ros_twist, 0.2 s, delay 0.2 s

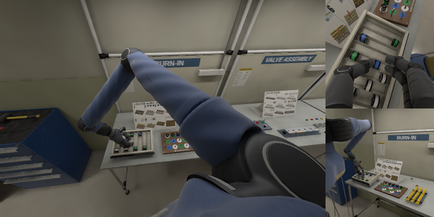R 688 -135 130, -8 -49 -87, -98 21 -3, 28, tips 0 -26 177, 15 25 178, -15 25 178. Base. Camera 128 -53 890, 62 -45 -64, -59 -81 0

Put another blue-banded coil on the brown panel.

twist: {linear: {x: 0.025, y: -0.023, z: -0.106}, angular: {x: 0.01, y: 0.00, z: 0.04}}
gripper: {position: 0.029}
thumb: {thumb_x: 0.000, thumb_y: 0.000, thumb_z: 0.000}
index: {index_x: 0.000, index_y: 0.000, index_z: 0.000}
middle: {middle_x: 0.000, middle_y: 0.000, middle_z: 0.000}
cmd_vel: {linear: {x: 0.000, y: 0.000}, angular: {z: 0.00}}
